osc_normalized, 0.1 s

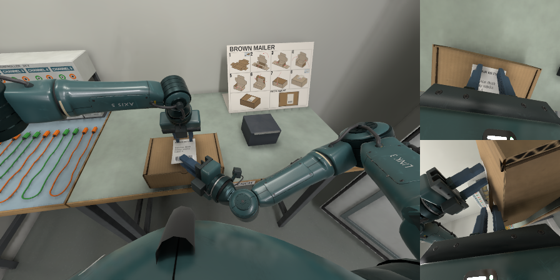R 404 20 948, 77 63 -10, -13 -1 -99, 12. L 506 18 944, 27 0 -96, -3 -100 -1, 34. Base. Head -8 46. Camera 108 -12 1333, 69 -10 -71, -15 -99 0

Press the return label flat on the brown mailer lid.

[-0.048, -0.013, -0.002, 0.000, 0.000, 0.000, 0.78, 0.000, 0.000, 0.000, 0.000, 0.000, 0.000, 0.38, 0.000, 0.000, 0.000, 0.000, 0.000]
